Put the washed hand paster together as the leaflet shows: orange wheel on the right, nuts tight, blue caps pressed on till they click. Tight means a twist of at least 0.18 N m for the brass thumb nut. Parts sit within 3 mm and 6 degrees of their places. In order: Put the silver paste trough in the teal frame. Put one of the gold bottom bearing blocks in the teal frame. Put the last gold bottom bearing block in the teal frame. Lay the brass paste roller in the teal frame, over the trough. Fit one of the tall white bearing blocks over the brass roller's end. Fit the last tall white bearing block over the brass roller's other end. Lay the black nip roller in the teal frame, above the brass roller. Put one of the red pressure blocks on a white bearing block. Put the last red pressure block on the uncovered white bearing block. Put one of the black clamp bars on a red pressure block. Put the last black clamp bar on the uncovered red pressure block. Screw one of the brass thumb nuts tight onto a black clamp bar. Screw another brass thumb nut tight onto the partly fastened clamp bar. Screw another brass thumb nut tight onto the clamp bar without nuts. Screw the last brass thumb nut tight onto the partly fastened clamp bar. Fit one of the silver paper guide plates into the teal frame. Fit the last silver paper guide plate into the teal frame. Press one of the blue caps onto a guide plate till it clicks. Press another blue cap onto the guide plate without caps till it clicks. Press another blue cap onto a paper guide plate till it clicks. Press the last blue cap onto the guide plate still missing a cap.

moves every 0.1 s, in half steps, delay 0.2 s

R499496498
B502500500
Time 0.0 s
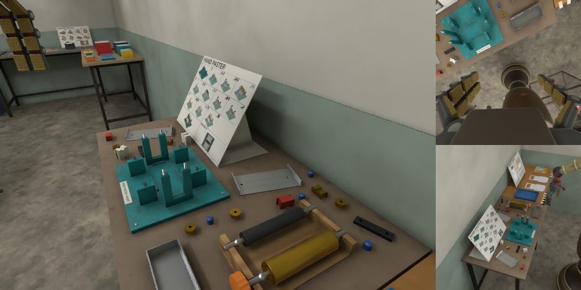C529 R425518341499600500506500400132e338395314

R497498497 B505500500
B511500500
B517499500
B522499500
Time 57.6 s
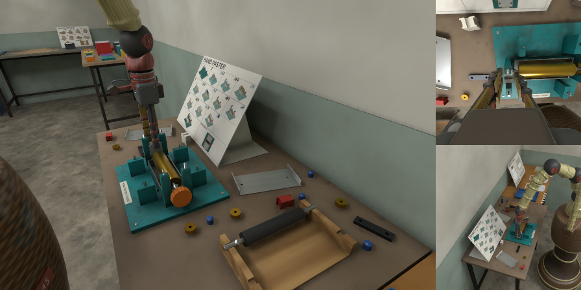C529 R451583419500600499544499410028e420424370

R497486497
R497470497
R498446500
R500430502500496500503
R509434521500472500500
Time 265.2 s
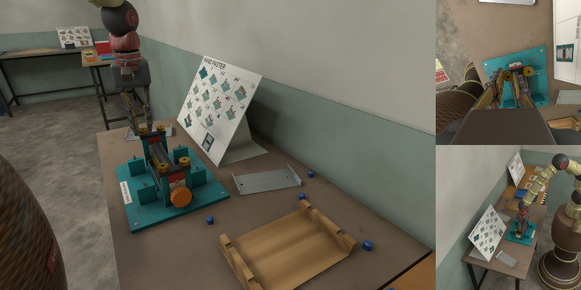C529 R445570416500600500599500516022e412416361

R503500495502610501500
R501500494502610501500
R501500494500612500500
R501500494500612500500
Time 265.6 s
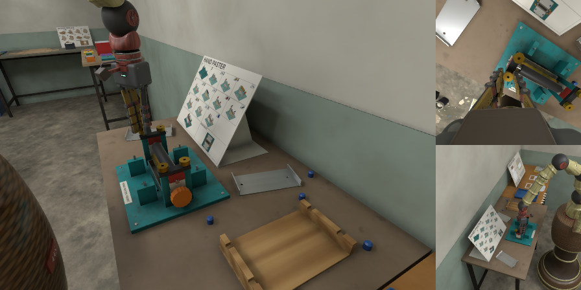C529 R445570416499600500579501438022e413416361

R501500494500610500500
R501500494500610500500
R501500494500612500500
R501500494500612500500
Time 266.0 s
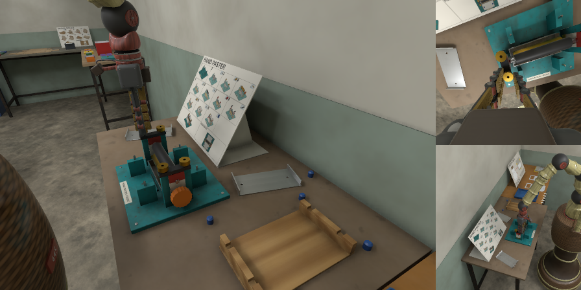C529 R445570415499600500508500400022e413416361

R500500493500610500500
R499500494500610500500
R499498494500612500500
R499498494499612502500
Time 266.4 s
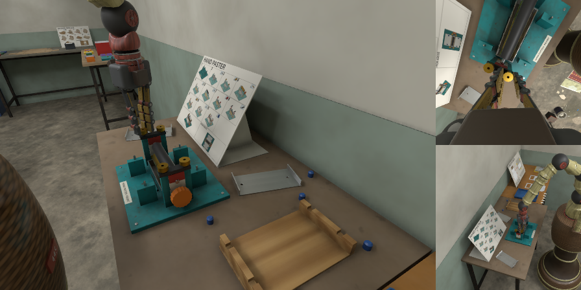C529 R445570415499600501433500426022e412416361

R500498496499610502500
R500498496499604502510
R500498496500566500509
R500498496500524500500
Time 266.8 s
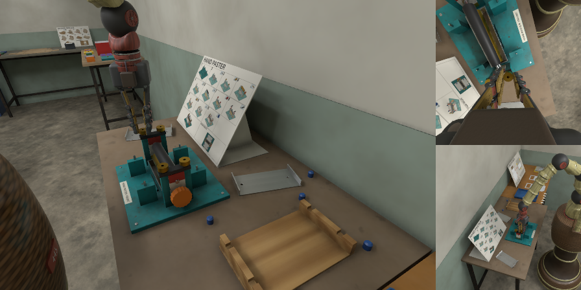C529 R445570415499600501400499499022e412416361

hold
hold
hold
hold
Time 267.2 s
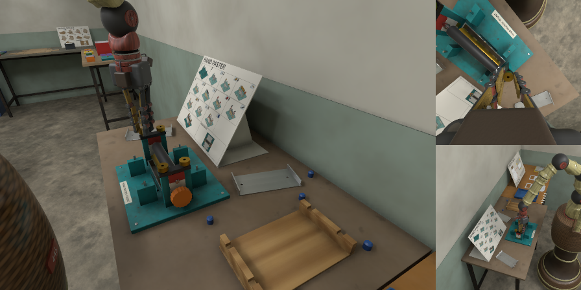C529 R445570415499600501404499528025e412416361

hold
hold
R499498497500456500500
R499498497500410500500
